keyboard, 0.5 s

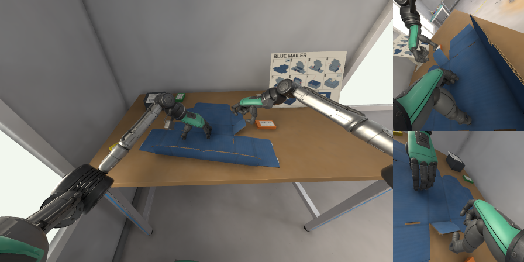R 200 361 504, -10 99 10, -70 -14 70, 27, tips 17 18 106, 16 77 108, 6 44 74, -10 40 66, -21 39 59. L -11 405 437, 1 99 12, -100 2 -8, 93, tips 13 9 123, 20 -99 125, 4 -98 125, -13 -100 122, -28 -98 106. Base. Camera 420, -2 65 76, 100 3 0

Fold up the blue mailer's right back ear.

R> d35 f24 s4 thumb -2 -2 2 L> f1 x4
